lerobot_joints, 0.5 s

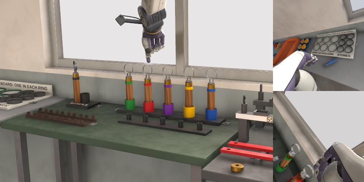R joints -9 89 -21 82 70 -12 28, 500 -653 999, 20 -6 -98, 94 -26 21, 0, tips 21 44 80, 17 50 125, 6 44 74, -10 40 66, -22 38 60. L joints 56 4 -45 93 17 -103 46, 610 -6 1146, 0 0 -100, -100 0 0, 96, tips 15 12 123, 21 -106 124, 4 -106 125, -13 -107 122, -28 -104 102. Torso joints 842. Base. Camera -955 -277 1220, 95 -21 -22, -23 -97 -3
{"right_j1.pos": -9.0, "right_j2.pos": 89.4, "right_j3.pos": -21.4, "right_j4.pos": 82.0, "right_j5.pos": 69.7, "right_j6.pos": -11.8, "right_j7.pos": 27.9, "right_grip.pos": 0, "right_thumb_x.pos": 21.0, "right_thumb_y.pos": 43.7, "right_thumb_z.pos": 80.3, "right_index_x.pos": 16.9, "right_index_y.pos": 49.5, "right_index_z.pos": 125.0, "right_middle_x.pos": 5.8, "right_middle_y.pos": 43.8, "right_middle_z.pos": 74.4, "right_ring_x.pos": -10.3, "right_ring_y.pos": 40.2, "right_ring_z.pos": 66.3, "right_little_x.pos": -22.2, "right_little_y.pos": 38.3, "right_little_z.pos": 59.6, "left_j1.pos": 56.2, "left_j2.pos": 4.1, "left_j3.pos": -44.8, "left_j4.pos": 92.6, "left_j5.pos": 16.7, "left_j6.pos": -103.2, "left_j7.pos": 46.4, "left_grip.pos": 100, "left_thumb_x.pos": 15.0, "left_thumb_y.pos": 12.0, "left_thumb_z.pos": 123.1, "left_index_x.pos": 21.1, "left_index_y.pos": -105.6, "left_index_z.pos": 124.2, "left_middle_x.pos": 4.0, "left_middle_y.pos": -106.2, "left_middle_z.pos": 125.3, "left_ring_x.pos": -12.6, "left_ring_y.pos": -106.9, "left_ring_z.pos": 121.5, "left_little_x.pos": -28.2, "left_little_y.pos": -104.4, "left_little_z.pos": 102.2, "t1.pos": 842.0, "forward.pos": 0.0, "left.pos": 0.0, "turn_left.pos": 0.0}

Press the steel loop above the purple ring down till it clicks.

{"right_j1.pos": 10.8, "right_j2.pos": 97.8, "right_j3.pos": -49.9, "right_j4.pos": 85.3, "right_j5.pos": 37.1, "right_j6.pos": -10.8, "right_j7.pos": 74.5, "right_grip.pos": 0, "right_thumb_x.pos": 21.4, "right_thumb_y.pos": 44.3, "right_thumb_z.pos": 80.9, "right_index_x.pos": 16.9, "right_index_y.pos": 48.5, "right_index_z.pos": 125.0, "right_middle_x.pos": 5.8, "right_middle_y.pos": 43.8, "right_middle_z.pos": 74.3, "right_ring_x.pos": -9.5, "right_ring_y.pos": 40.5, "right_ring_z.pos": 66.2, "right_little_x.pos": -22.2, "right_little_y.pos": 38.3, "right_little_z.pos": 59.5, "left_j1.pos": 56.2, "left_j2.pos": 4.0, "left_j3.pos": -44.8, "left_j4.pos": 92.5, "left_j5.pos": 16.7, "left_j6.pos": -103.1, "left_j7.pos": 46.4, "left_grip.pos": 100, "left_thumb_x.pos": 15.0, "left_thumb_y.pos": 12.0, "left_thumb_z.pos": 123.1, "left_index_x.pos": 21.1, "left_index_y.pos": -105.6, "left_index_z.pos": 124.2, "left_middle_x.pos": 4.0, "left_middle_y.pos": -106.2, "left_middle_z.pos": 125.3, "left_ring_x.pos": -12.6, "left_ring_y.pos": -106.9, "left_ring_z.pos": 121.5, "left_little_x.pos": -28.2, "left_little_y.pos": -104.4, "left_little_z.pos": 102.2, "t1.pos": 842.7, "forward.pos": 0.0, "left.pos": 0.1, "turn_left.pos": 0.0}
